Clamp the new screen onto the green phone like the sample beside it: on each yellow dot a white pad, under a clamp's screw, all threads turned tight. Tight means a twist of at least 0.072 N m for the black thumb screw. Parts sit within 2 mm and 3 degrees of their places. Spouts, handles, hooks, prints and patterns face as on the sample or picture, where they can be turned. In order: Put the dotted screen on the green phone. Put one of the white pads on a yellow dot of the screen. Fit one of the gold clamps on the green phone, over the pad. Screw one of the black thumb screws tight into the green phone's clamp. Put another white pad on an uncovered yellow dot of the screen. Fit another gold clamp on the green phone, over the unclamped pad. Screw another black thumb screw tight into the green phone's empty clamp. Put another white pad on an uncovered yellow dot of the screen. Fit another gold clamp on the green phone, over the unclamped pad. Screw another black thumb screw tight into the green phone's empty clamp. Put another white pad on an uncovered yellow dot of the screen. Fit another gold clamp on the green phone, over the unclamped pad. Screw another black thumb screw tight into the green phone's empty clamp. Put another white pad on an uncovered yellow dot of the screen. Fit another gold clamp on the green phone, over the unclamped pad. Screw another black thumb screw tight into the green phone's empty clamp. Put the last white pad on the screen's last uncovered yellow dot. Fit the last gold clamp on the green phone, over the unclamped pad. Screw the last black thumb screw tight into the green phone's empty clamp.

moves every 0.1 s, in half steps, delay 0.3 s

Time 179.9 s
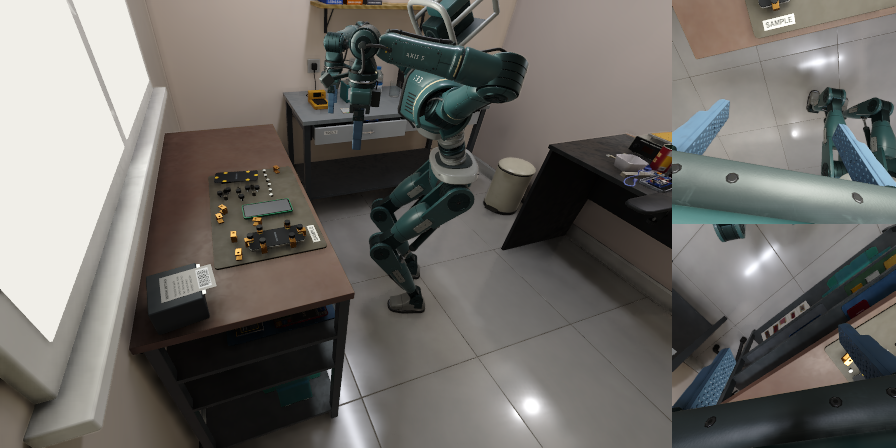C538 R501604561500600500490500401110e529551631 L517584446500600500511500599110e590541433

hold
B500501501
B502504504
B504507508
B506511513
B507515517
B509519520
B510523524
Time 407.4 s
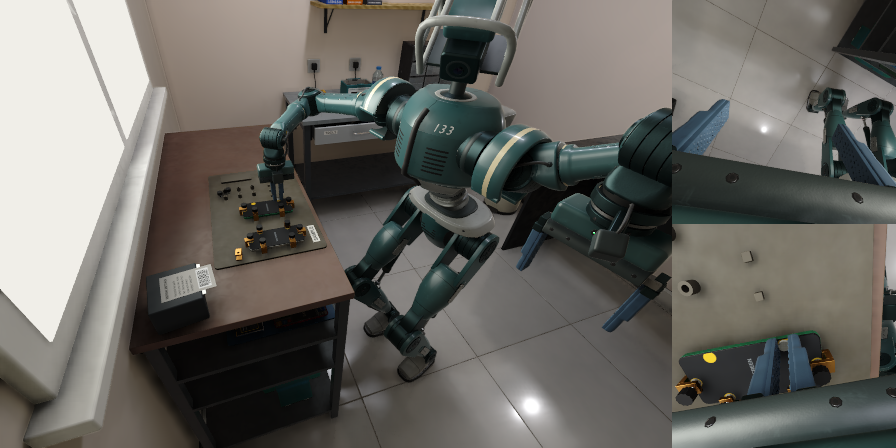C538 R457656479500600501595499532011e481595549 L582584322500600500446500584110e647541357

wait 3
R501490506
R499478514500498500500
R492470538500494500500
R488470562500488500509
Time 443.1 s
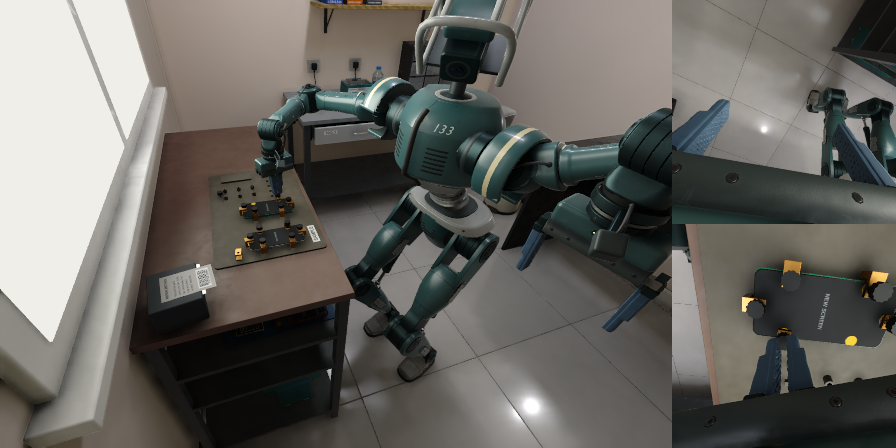C538 R457649479502600500428502431008e480592549 L582584322500600500446500584110e647541357

R500500500499378502500
R500500500497378500500
R500500500499394502500
R500502500499416502500
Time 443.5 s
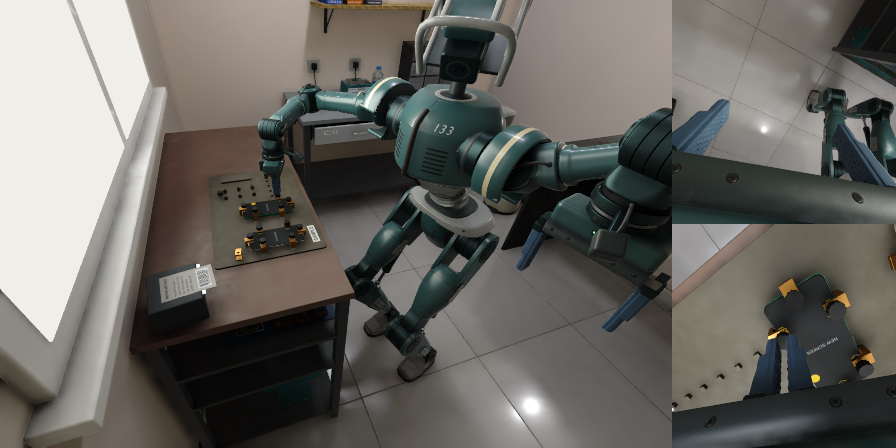C538 R457649479502600500508500400008e481592550 L582584322500600500446500584110e647541357

R502510501500452500500
R503518503500488500500
R502518501500530500500
R503522503501566498500e500498500
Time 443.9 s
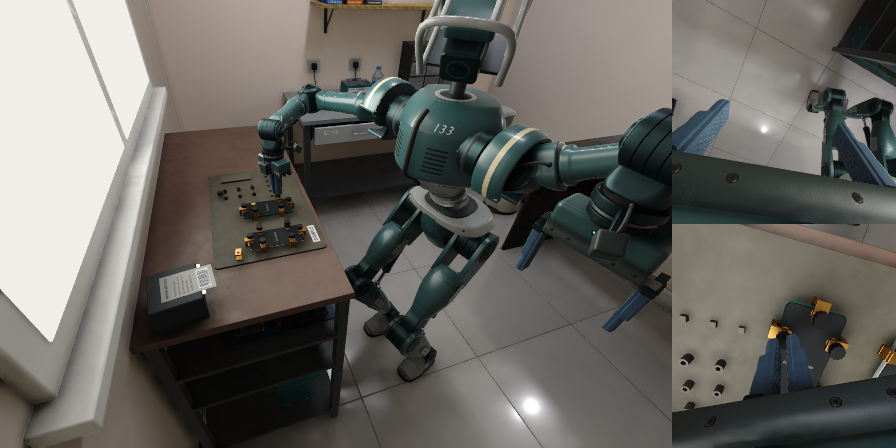C538 R457649479502600500575499434008e481592550 L582584322500600500446500584110e647541357

R503524503503596497500
R503524503503614497500
R503524503501622496500
R503524503501626496500
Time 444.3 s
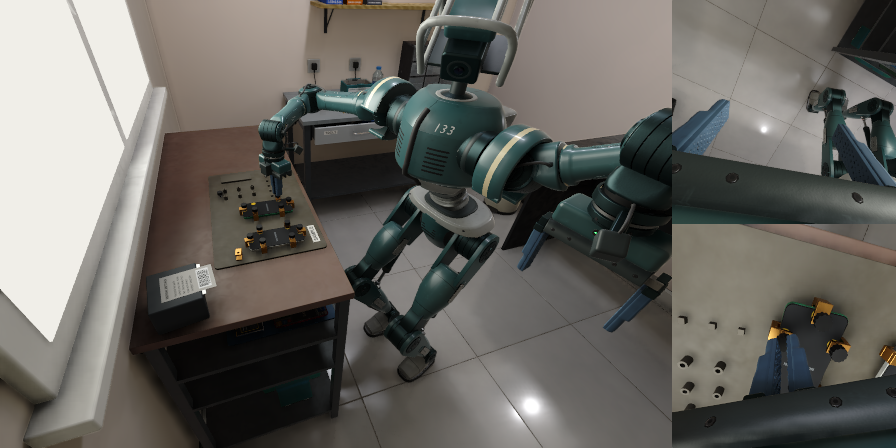C538 R457650479501600500565499424009e481592550 L582584322500600500446500584110e647541357

R503524503501626496500
R503524503502624494500
R503524503501626496500
R503524503503626497500
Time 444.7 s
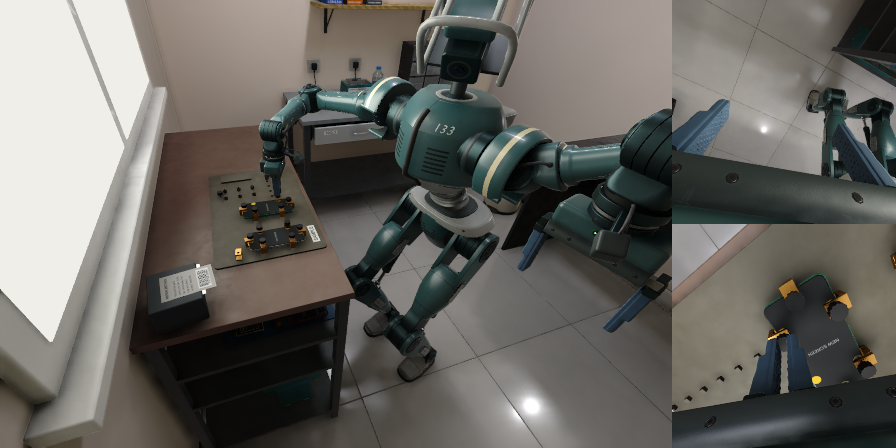C538 R457650479501600500485500401009e481592550 L582584322500600500446500584110e647541357

R502524504503626497500
R502524504502624494500e500500500
R503524503502626494500
R503524503504626495500
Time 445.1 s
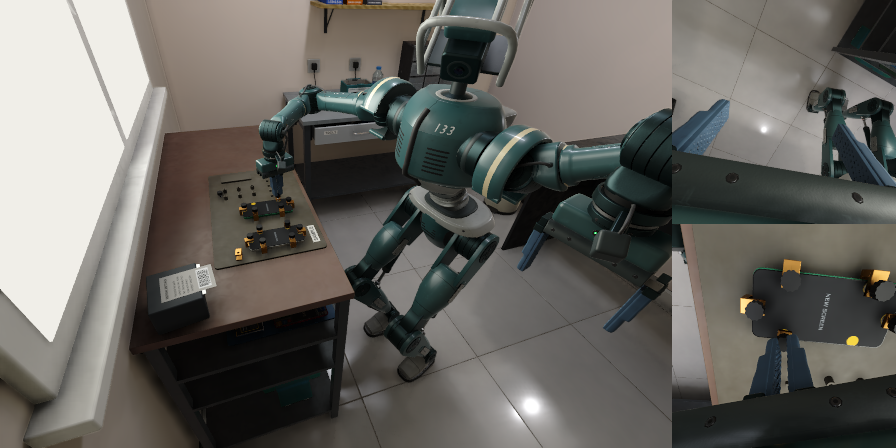C538 R457650479500600500414500450009e481593550 L582584322500600500446500584110e647541357

R503524503503624497500
R503524503503626497500
R503524503501626496500
R503524503502626494500
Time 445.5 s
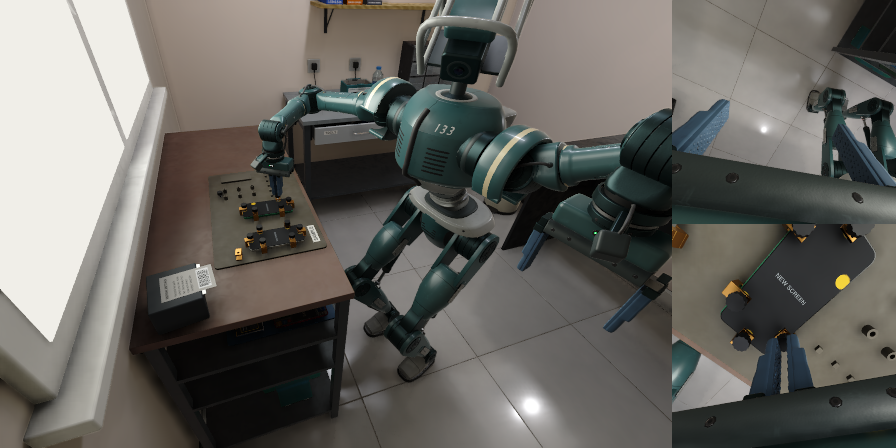C538 R457650479501600500407501536009e481593550 L582584322500600500446500584110e647541357

R503524503502626494500
R503524503504626495500
R503524503503626497500
R503524503503624497500e502502501
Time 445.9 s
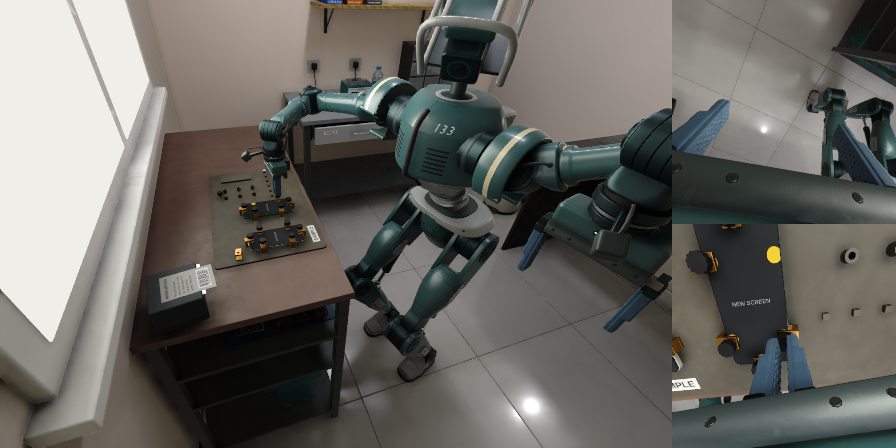C538 R457650479501600499470501595009e481594550 L582584322500600500446500584110e647541357

R503524503501626496500e502500501
R503524503501622496500
R503524503501608496500
R503522503504586495500
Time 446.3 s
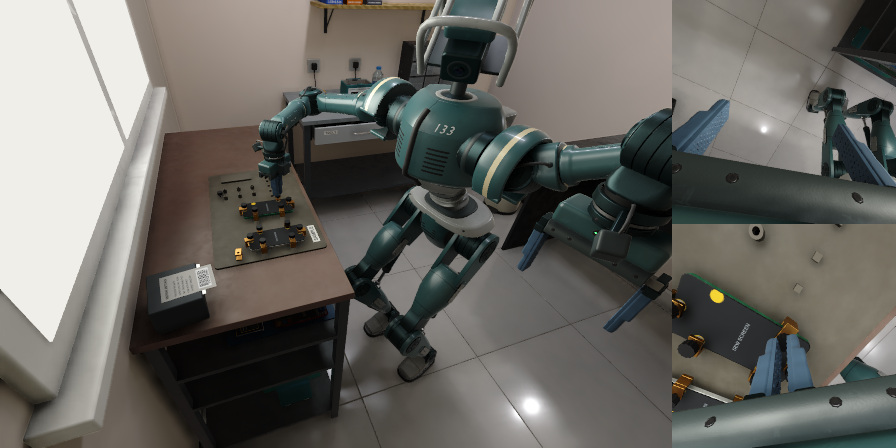C538 R457650479500600500556500583008e481594550 L582584322500600500446500584110e647541357

R502510501503552497500
R498496499
R498494499500506497500
hold
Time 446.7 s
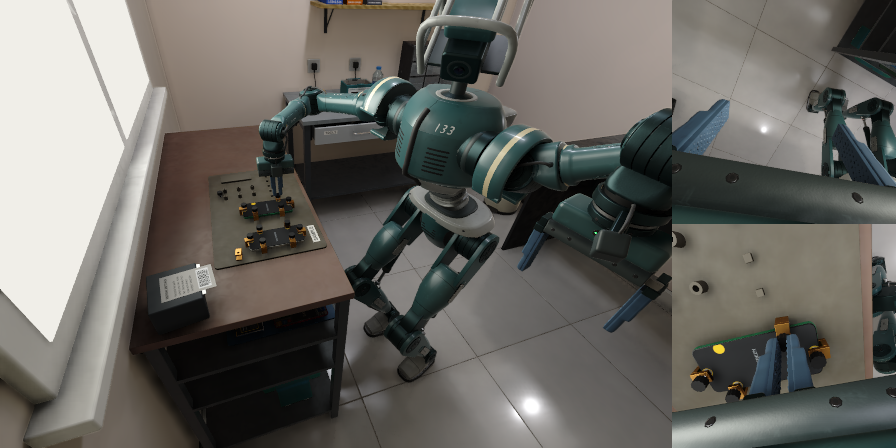C538 R457650479501600499598500522008e481595550 L582584322500600500446500584110e647541357

hold
hold
R500500500500500500517
hold
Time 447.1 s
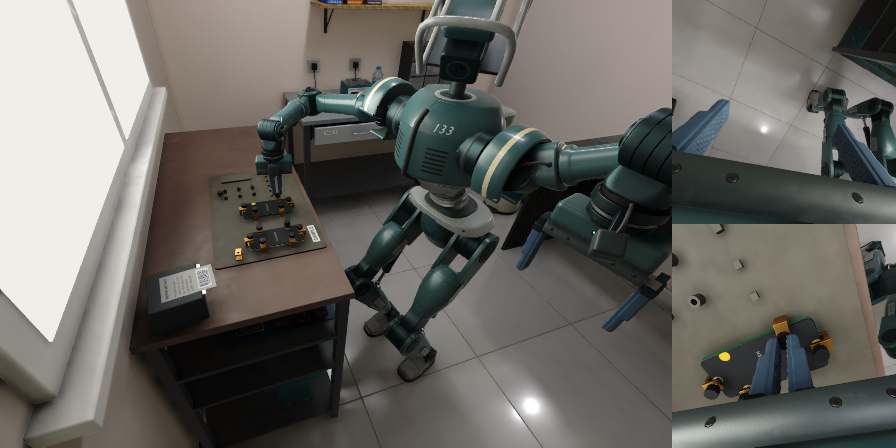C538 R457649479502600500599498513008e481595549 L582584322500600500446500584110e647541357

hold
hold
R500502500500498500500
R500506500502484501500
R500508500502472504500
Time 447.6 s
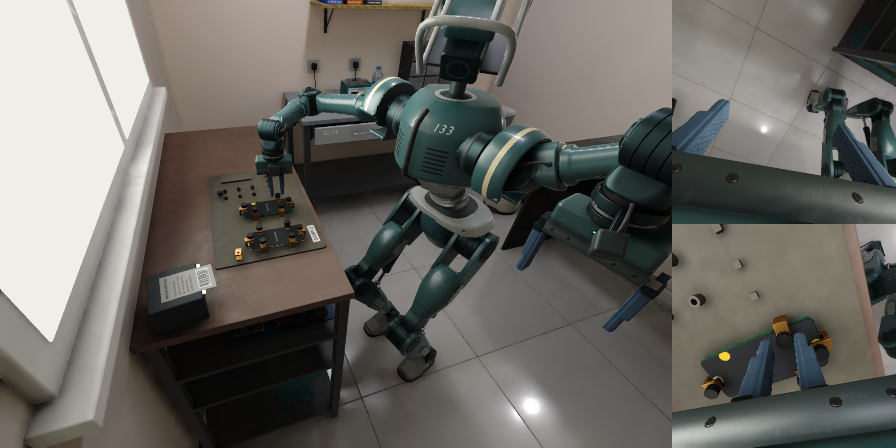C538 R457649479502600500599498513025e481595549 L582584322500600500446500584110e647541357

R502510501500472503500
R502512501502480501500
R500510500502490501500
hold
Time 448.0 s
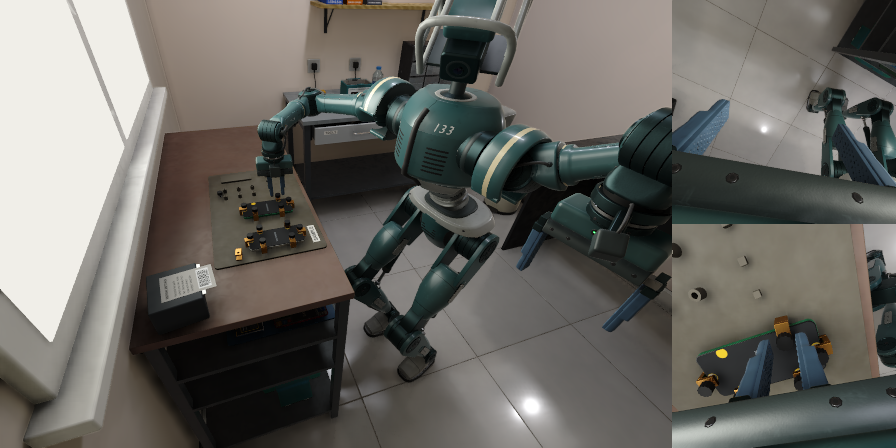C538 R457650479501600501597499523025e481595549 L582584322500600500446500584110e647541357

R500502500
R500502500500500500483
hold
R500500500
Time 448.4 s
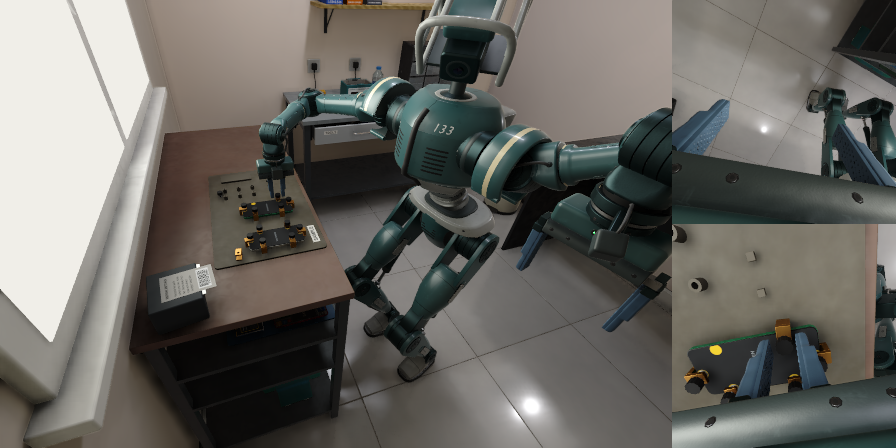C538 R457652479500600501595500532025e481595549 L582584322500600500446500584110e647541357

hold
hold
hold
R500500500500490500500
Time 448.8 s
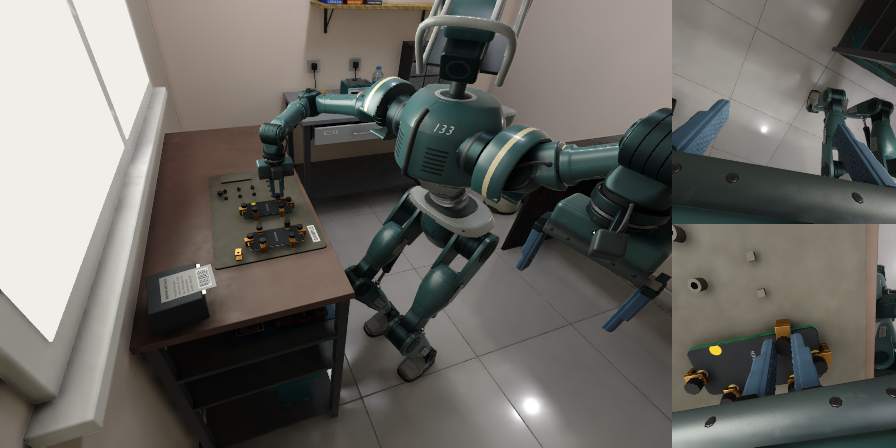C538 R457652479500600501595500532016e481595549 L582584322500600500446500584110e647541357

R501500498500482500500
R501500498500486500500
R500500500500494500510
R500500500500500500508
hold
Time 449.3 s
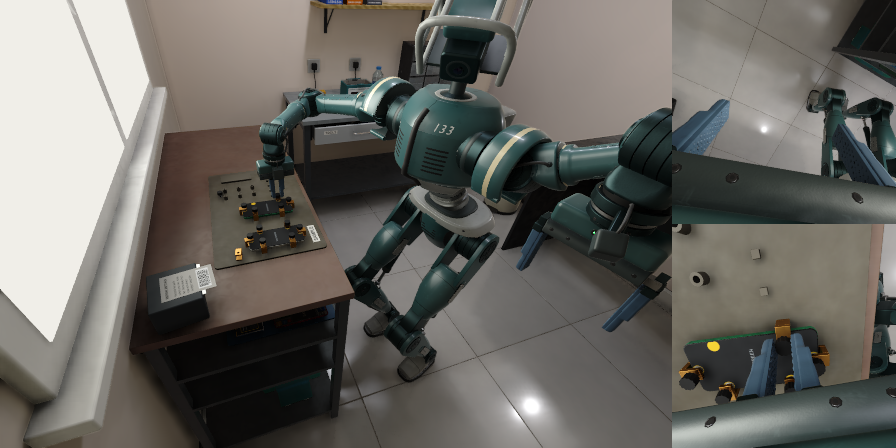C538 R457652479500600501592499539016e481595549 L582584322500600500446500584110e647541357

hold
hold
R500496500
R500492500498500499500
R500488500
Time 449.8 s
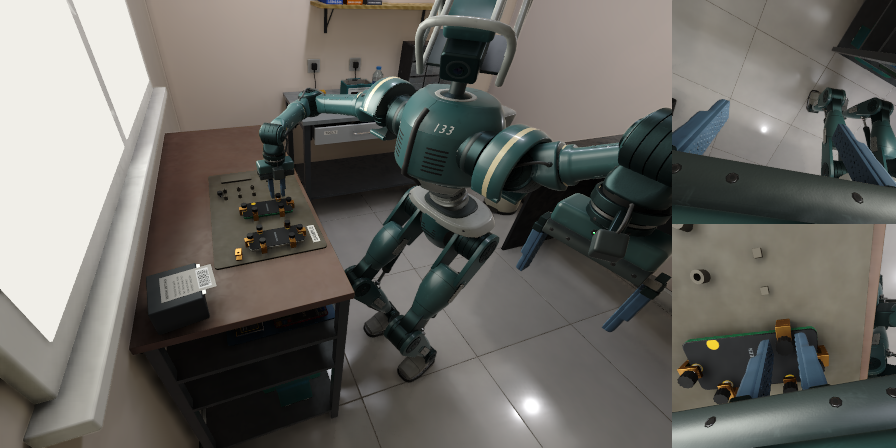C538 R457652479500600501592499540024e481595549 L582584322500600500446500584110e647541357

R500488500500500497500
R498492499
R498496499498500499485
R500498500498500499500
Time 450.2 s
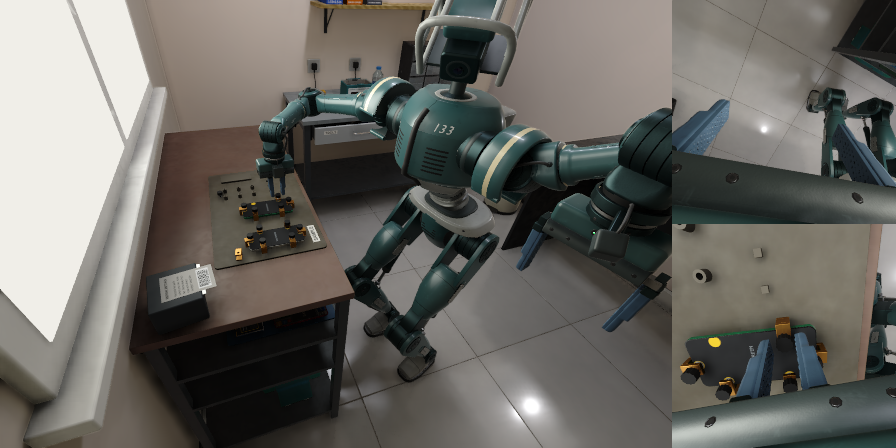C538 R457650479501600501592499540024e481595549 L582584322500600500446500584110e647541357

hold
hold
hold
hold
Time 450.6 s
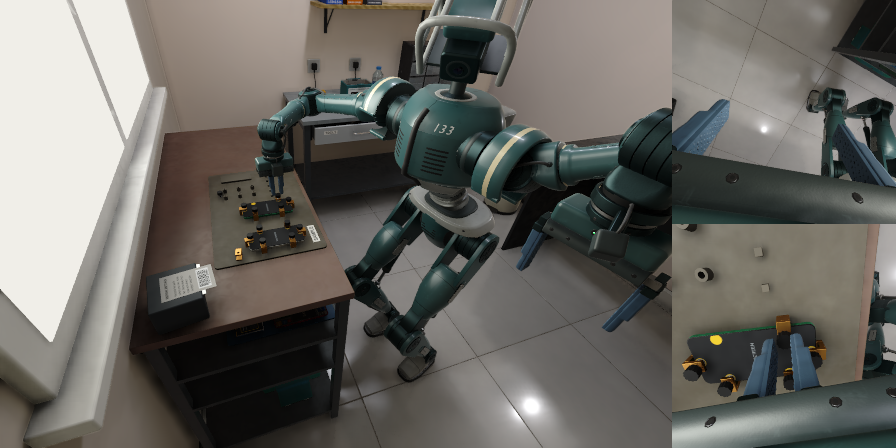C538 R457649479502600500592498540011e481595549 L582584322500600500446500584110e647541357

hold
R500500500500468500500
R500500500500436500500
R500502500497410500500
R500502500497392500500
R502500501497384500500
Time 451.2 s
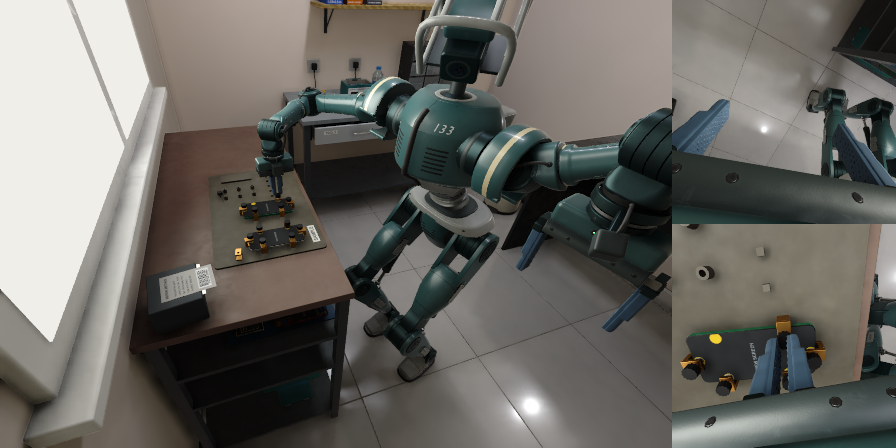C538 R457649479502600500588498548009e481595549 L582584322500600500446500584110e647541357

R500500500499384502500e497488500
R500500500497384500500
R500498500497384500500
R500500500496384502500
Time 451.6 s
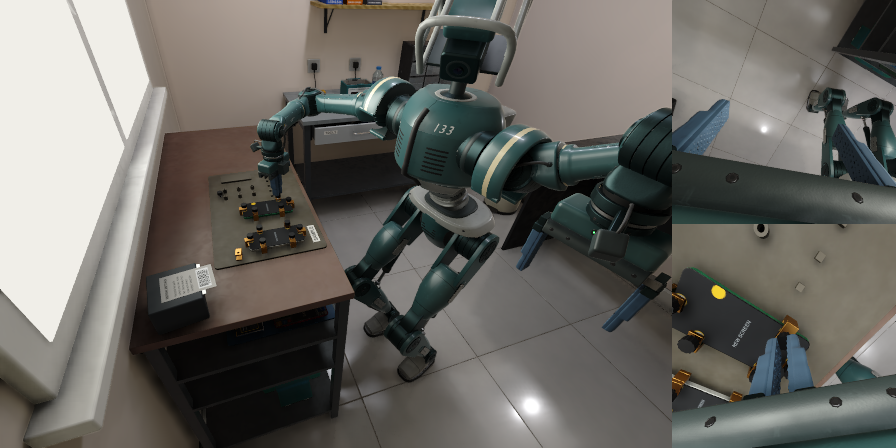C538 R457649479503600500533499594009e481595549 L582584322500600500446500584110e647541357

R500500500496384502500
R500500500497384500500
R500500500497384500500
R500500500497384500500
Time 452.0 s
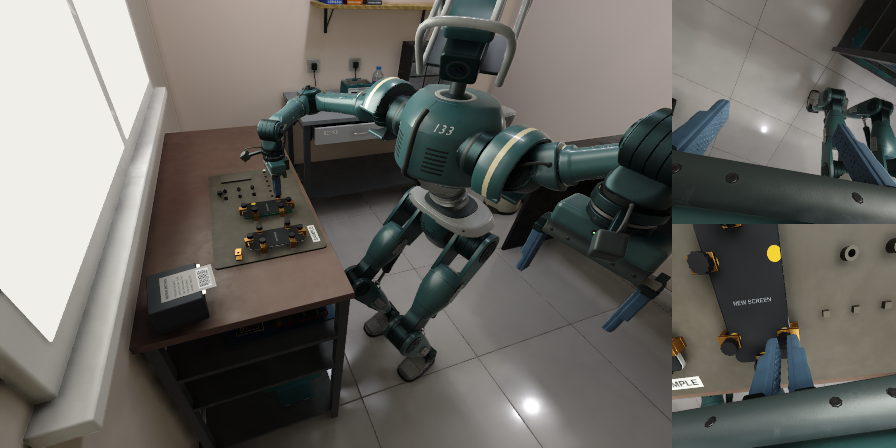C538 R457649479502600500451501587009e480593549 L582584322500600500446500584110e647541357

R500500500497382500500
R500500500497382500500
R500500500496384502500
R500500500496384502500
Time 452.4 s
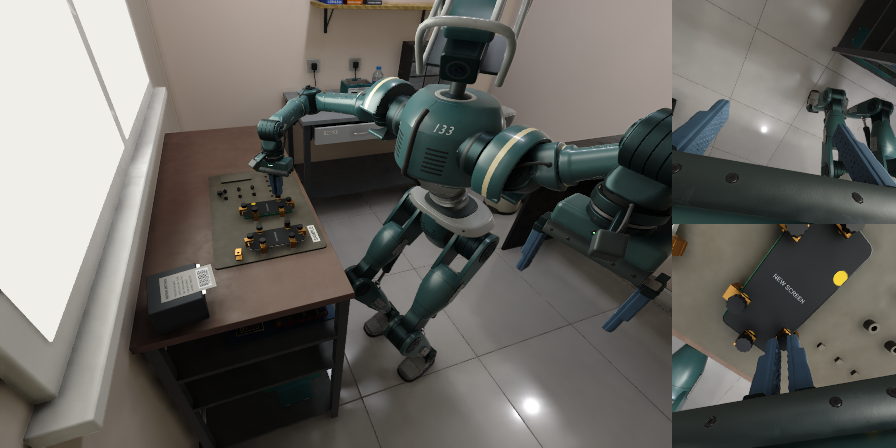C538 R457649479503600500402503521009e481593549 L582584322500600500446500584110e647541357

R500500500499384502500
R500500500499384502500e497492497
R500500500497384500500
R500500500497384500500
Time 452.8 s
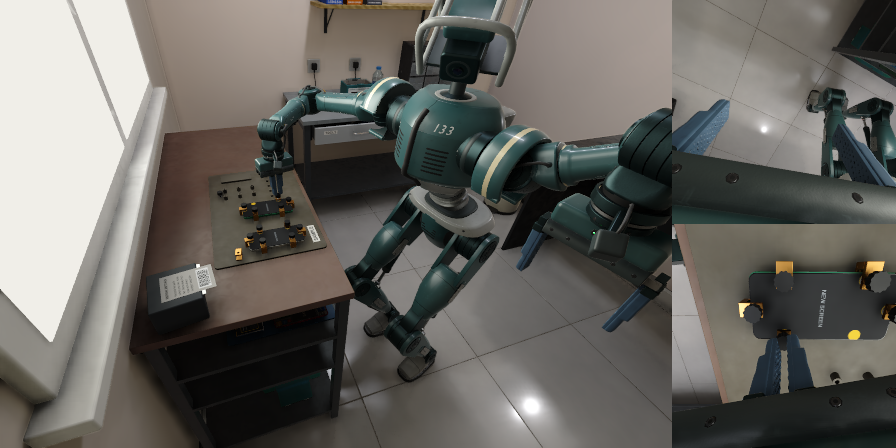C538 R457649479502600500420502440009e481593549 L582584322500600500446500584110e647541357

R500500500497384500500
R500500500497384500500
R500500500497386500500
R500500500499400502500
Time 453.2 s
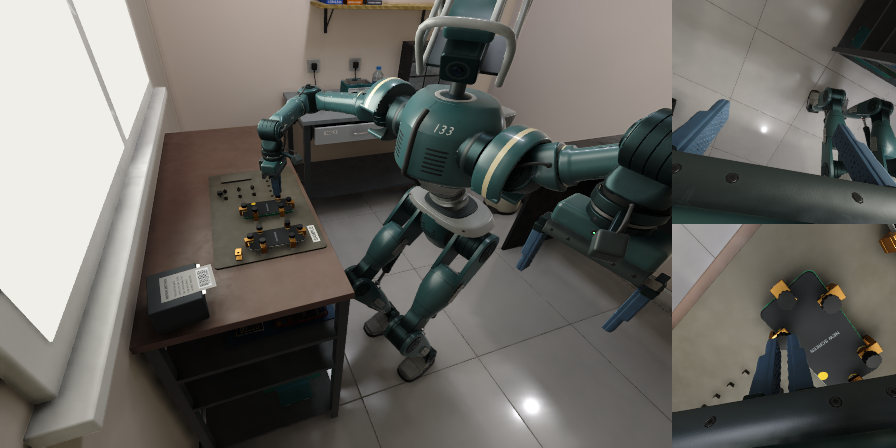C538 R457649479502600500492500400009e480592549 L582584322500600500446500584110e647541357

R500502500499420502500
R503514503500454500500
R503526505500484500500
R503530505
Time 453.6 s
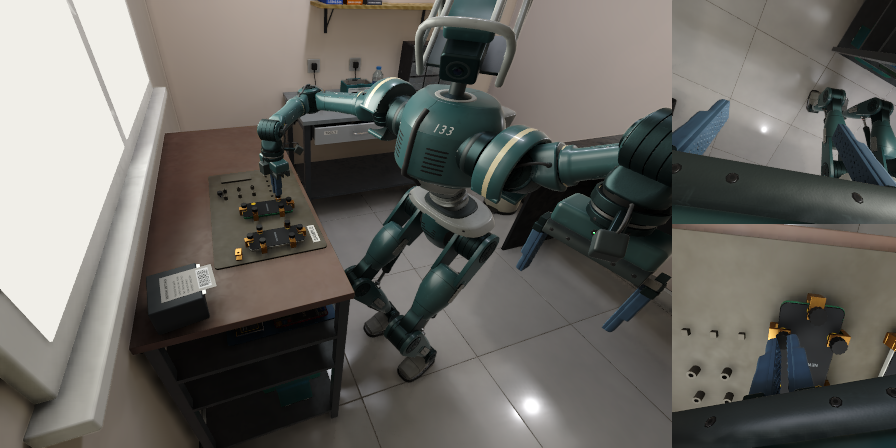C538 R457649479502600500567499425009e480592549 L582584322500600500446500584110e647541357

R505536507501506498500
R505538507503532497500
R505538507504564495500
R505538507504596493500
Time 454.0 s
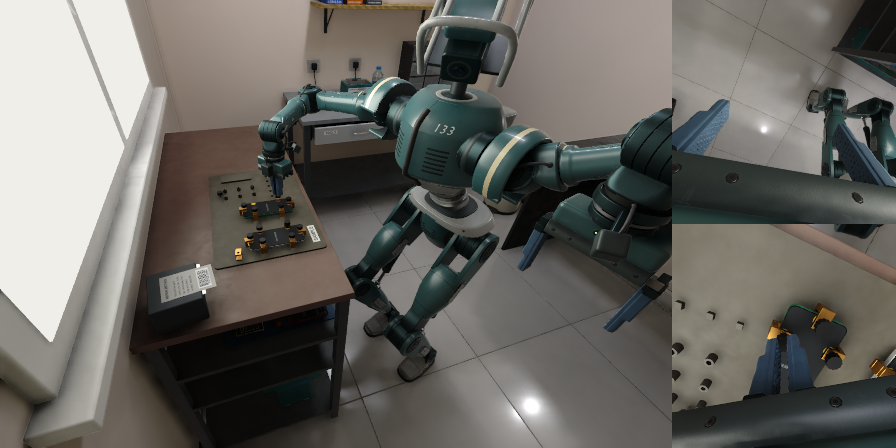C538 R457650479501600500581499441009e481592550 L583584322500600500446499584110e647541357

R505538507504614493500e502506501
R505538507505622494500e500504500
R505538507504626495500
R505538507504626495500
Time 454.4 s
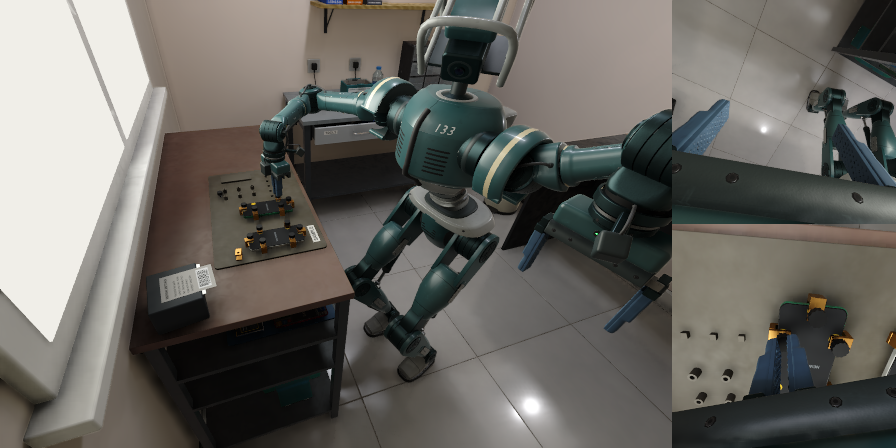C538 R457650479500600499550499413009e481593550 L583584322500600500446499584110e647541357

R505538507502624494500
R505538507504626493500
R505538507505626494500
R505538507505626494500
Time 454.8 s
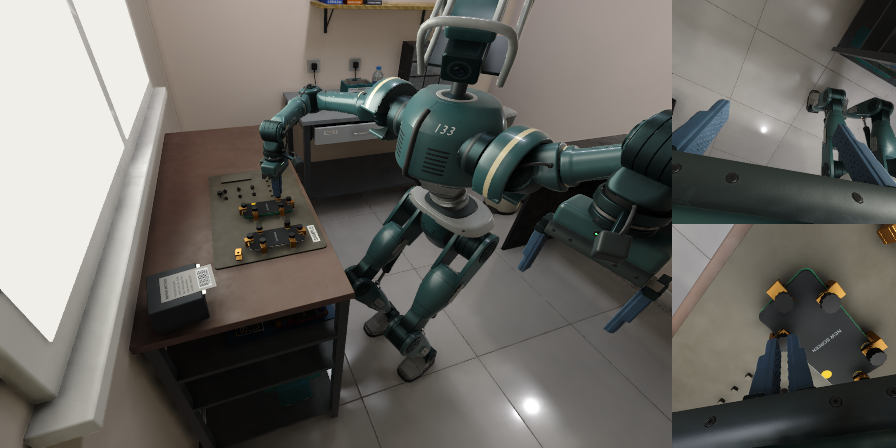C538 R457650479500600499465500406009e481593550 L583584322500600500446499584110e647541357

R505538507504626495500
R505540507504626495500
R506540505505626494500e500506497
R505540504505626494500
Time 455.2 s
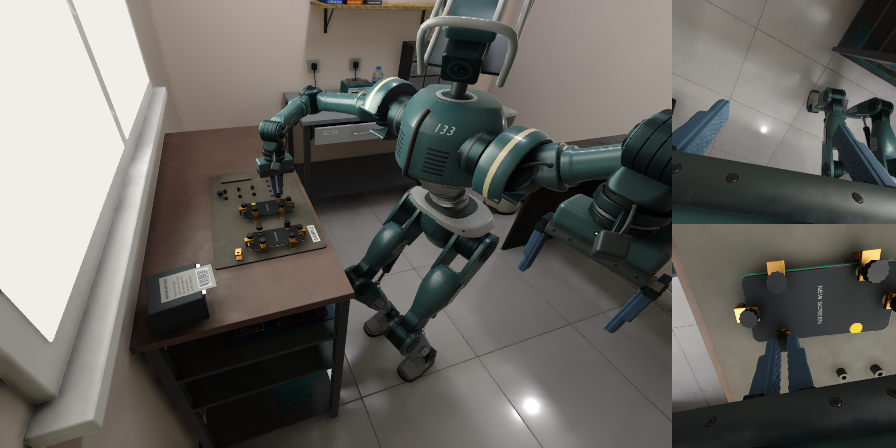C538 R457650479501600499405501469009e481594550 L583584322500600500446499584110e647541357

R505540504505626494500
R505540504504626495500
R505540504504624495500
R505540504504626495500
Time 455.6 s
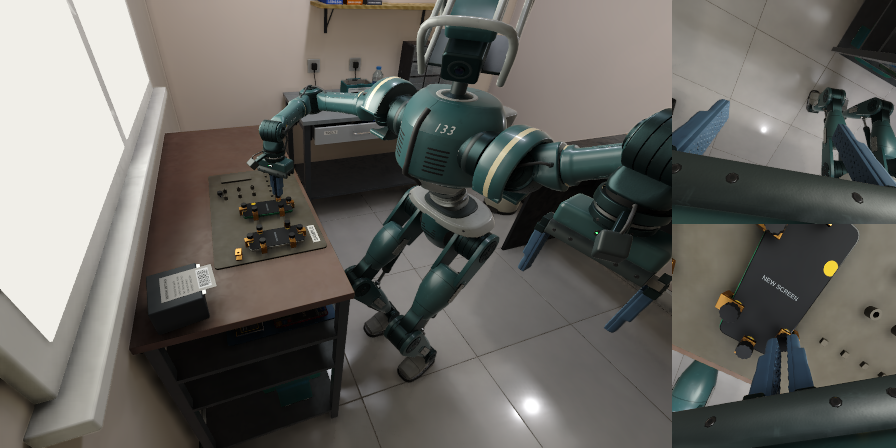C538 R457650479501600499417501555009e481594550 L583584322500600500446499584110e647541357

R505540504505626494500
R505540504504626493500
R505540504504626495500
R505540504504626495500e502506501
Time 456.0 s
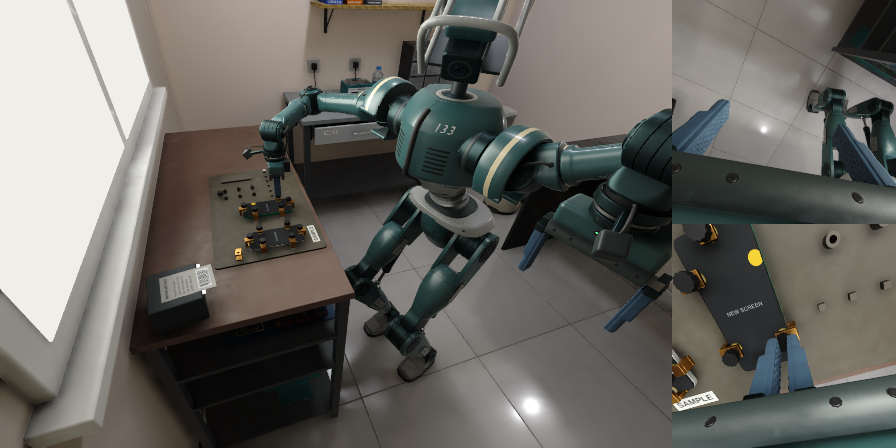C538 R457650479500600499491501600009e481595550 L583584322500600500446499584110e647541357

R503540505504624495500e500506497
R503540505505608494500e500508497
R503540505505588494500
R503540505504552495500
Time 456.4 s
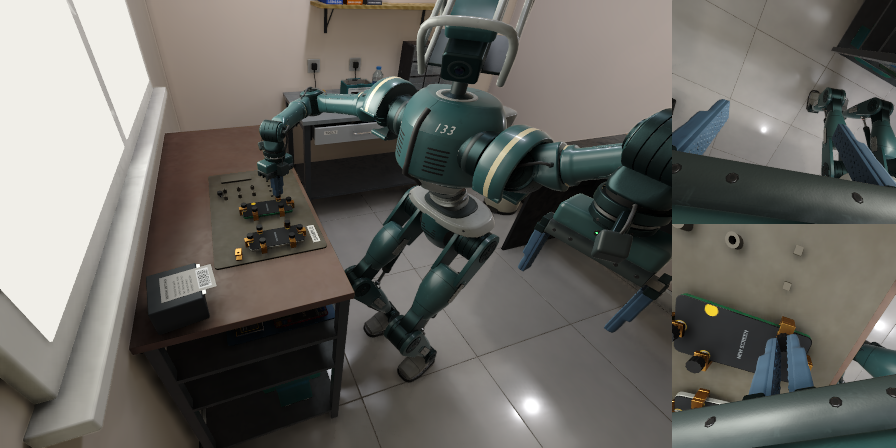C538 R457650479500600499572500570009e482595550 L583584322500600500446499584110e647541357

R503540505503522497500
hold
hold
hold
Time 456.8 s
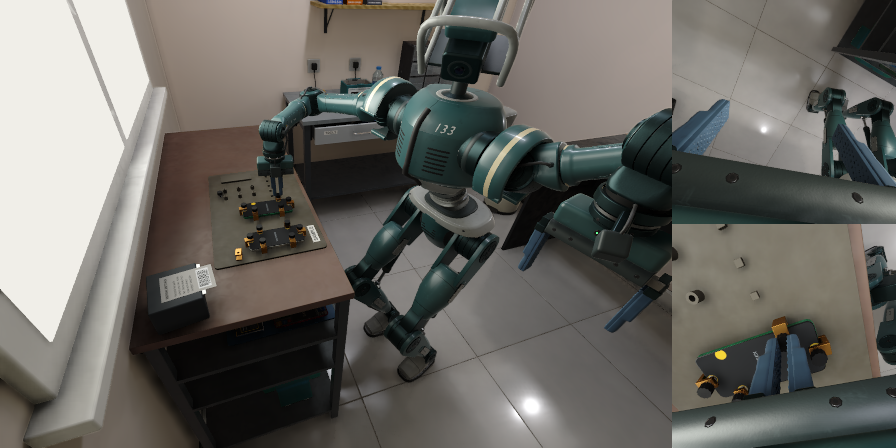C538 R457650479501600499599499516009e481595550 L583584322500600500446499584110e647541357

hold
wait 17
R502518501
R498498499504500495500
R497490503503496497500
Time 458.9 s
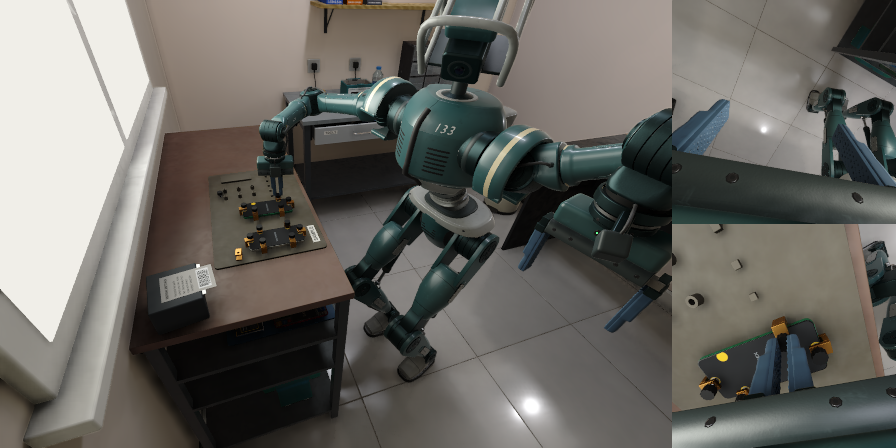C538 R457650479501600499599500514009e482595550 L583584322500600500446499584110e647541357

R493488515500486500500
R484492539499464502500
R472498563499442502512
R463500583499420502500
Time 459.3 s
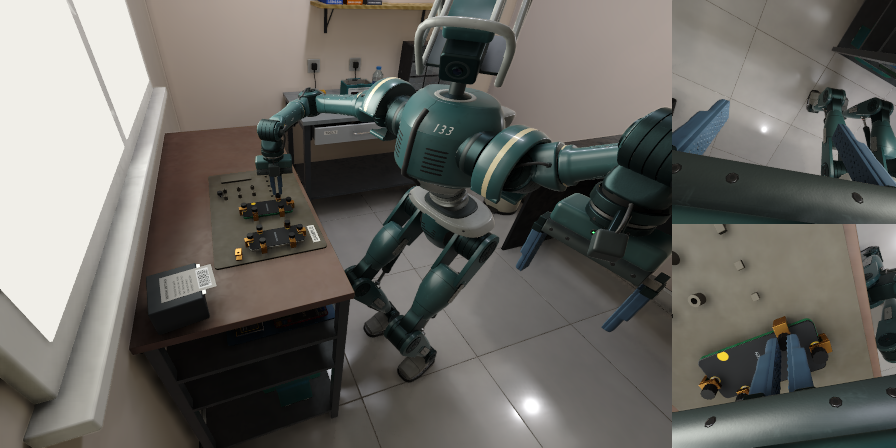C538 R457649480503600501599497517009e481595549 L582584322500600500446500584110e647541357

R459500595499406502500
R456500601499402502500
R458502602499400502500
R458502602499400502500
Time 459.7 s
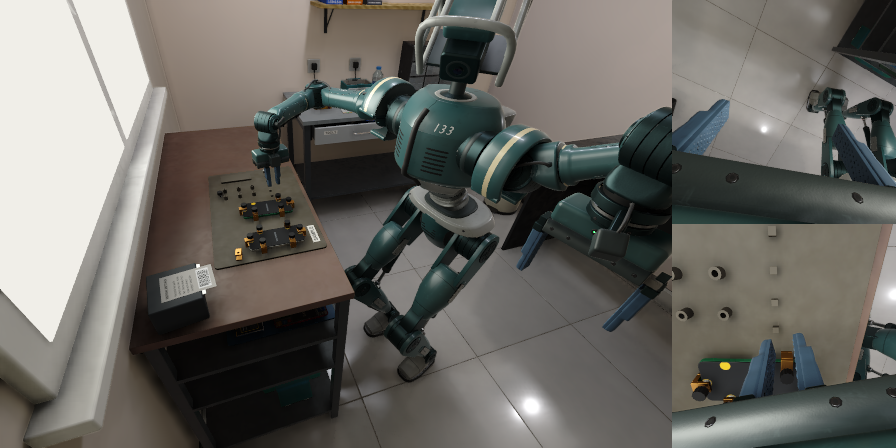C538 R451648494502600501580498560021e486590557 L582584322500600500446500584110e647541357

R459504601500402503500
R461512592500408503500
R464522582500418503500
R475524559500442500500
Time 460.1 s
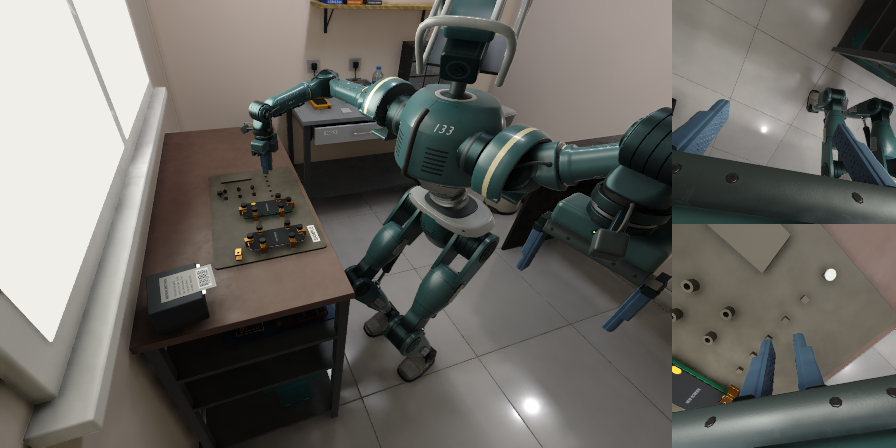C538 R442648516501600501521499598021e495583565 L582584322500600500446500584110e647541357

R485518534502466501500
R494510511
R499504502500496500500
R500502500
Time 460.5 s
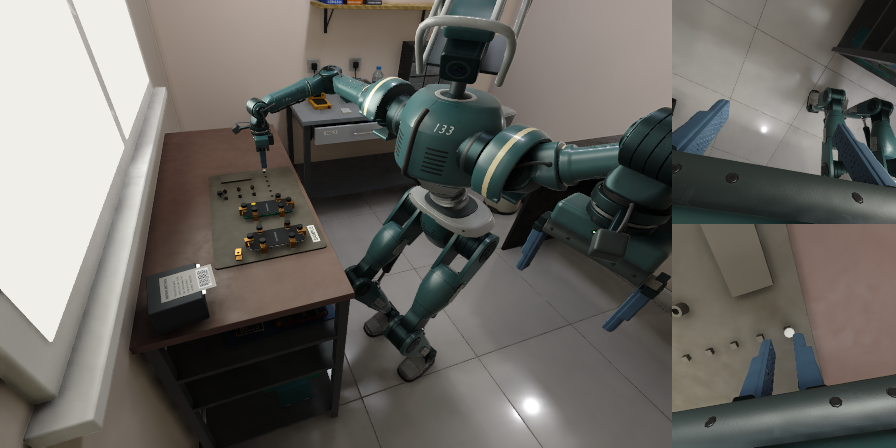C538 R436652531501600501471500596021e499580568 L582584322500600500446500584110e647541357

hold
hold
hold
hold
R501502498
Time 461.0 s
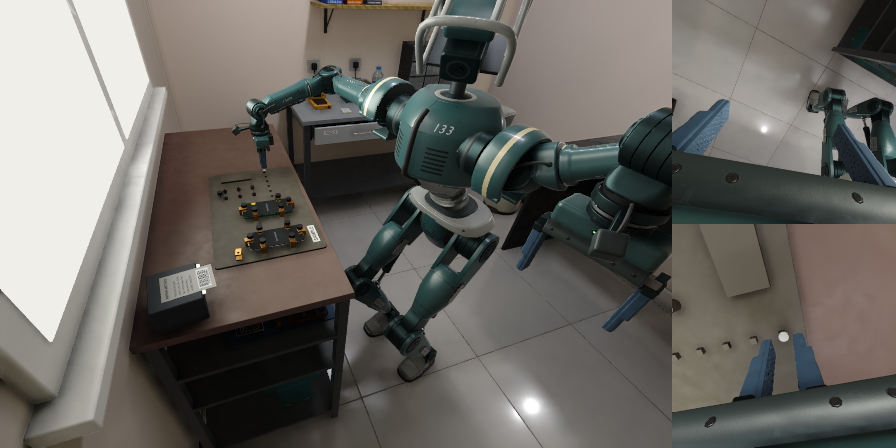C538 R436653532501600501467499595021e499580568 L582584322500600500446500584110e647541357

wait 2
R500506500
R500510500
R500516500
R500518500
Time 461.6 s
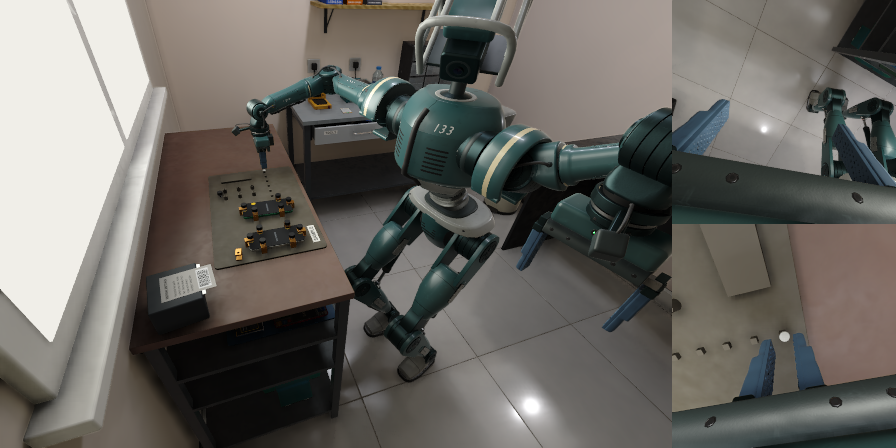C538 R436653532501600501467499595021e499580568 L582584322500600500446500584110e647541357

R500518500
R500514500
R500508500
R499504502
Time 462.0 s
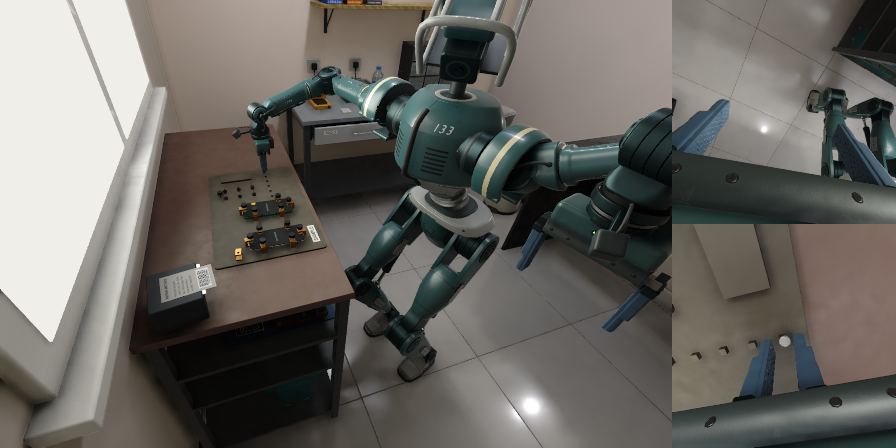C538 R436656532501600501467499595021e498580567 L582584322500600500446500584110e647541357

hold
R500500500502500501488
hold
R500500500
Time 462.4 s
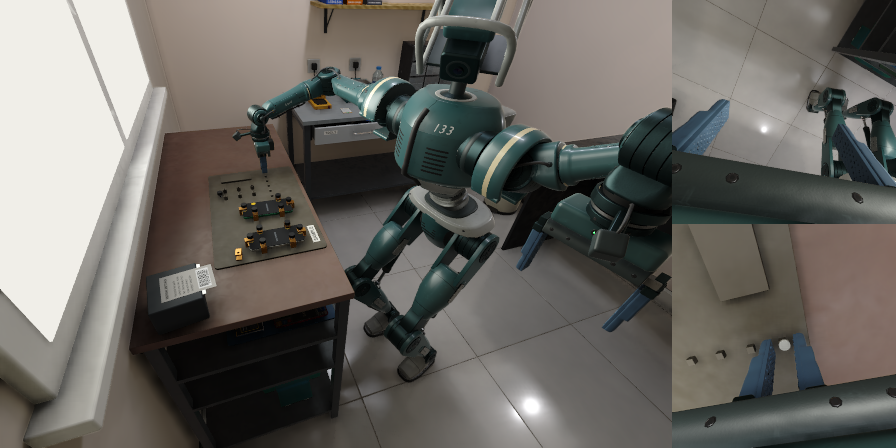C538 R436658532501600501467499595021e498581567 L582584322500600500446500584110e647541357

hold
hold
R500500500498500499497
hold
hold
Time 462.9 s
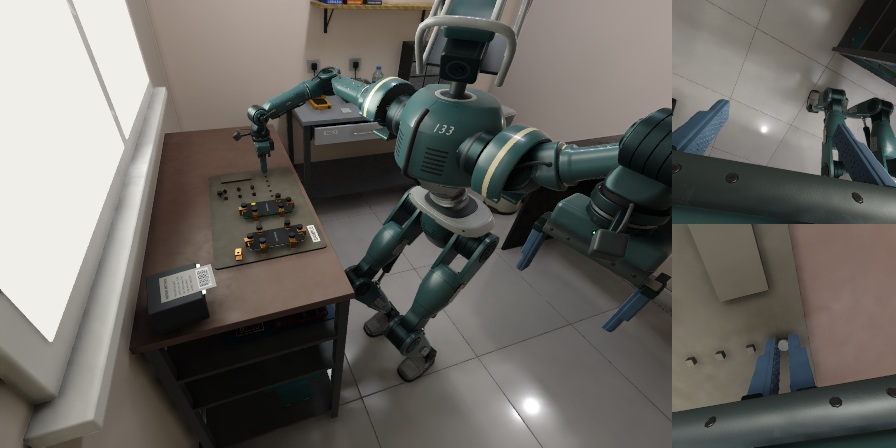C538 R436658532500600502467499595011e498581567 L582584322500600500446500584110e647541357

R501492493
R501482483
R501480457
R501484429
